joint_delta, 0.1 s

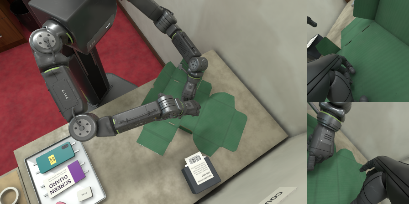R joints 63 35 -67 89 65 -49 -8, 608 -78 127, 21 3 -98, 58 80 15, 61, tips 12 -11 103, 13 89 103, 6 36 62, -9 33 55, -18 33 50. L joints 45 18 -49 71 70 -68 -50, 548 37 1, 0 0 -100, -17 99 0, 31, tips 13 -9 91, 13 -69 91, 5 -37 63, -8 -34 55, -18 -33 50. Torso joints 722. Base. Camera 597 -437 950, -17 36 -92, 88 48 3

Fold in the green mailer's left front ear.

R445507591516659374292499t500500500i500500500m499500501r500500501l500500500 L496495501481506507483501t497501501i499500501m500500500r500500500l500500500 T499 B500500500
